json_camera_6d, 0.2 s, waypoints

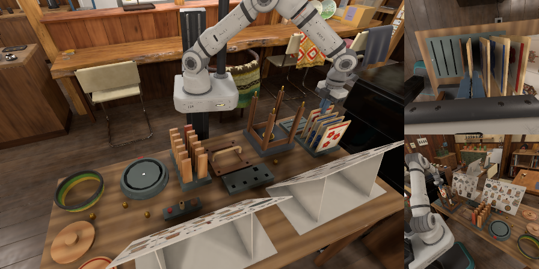R 535 -108 885, 3 74 67, 34 62 -70, 3. Base. Camera 693, -2 -74 -67
{"arm": {"position": [0.535, -0.108, 0.885], "rotation": [0.939, -0.250, 0.237, 0.343, 0.623, -0.703], "gripper": 0.003}, "base": [0.000, 0.000, 0.000]}

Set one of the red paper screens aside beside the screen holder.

{"arm": {"position": [0.530, -0.135, 0.879], "rotation": [0.936, -0.255, 0.243, 0.351, 0.621, -0.701], "gripper": 0.000}, "base": [0.000, 0.000, 0.000]}
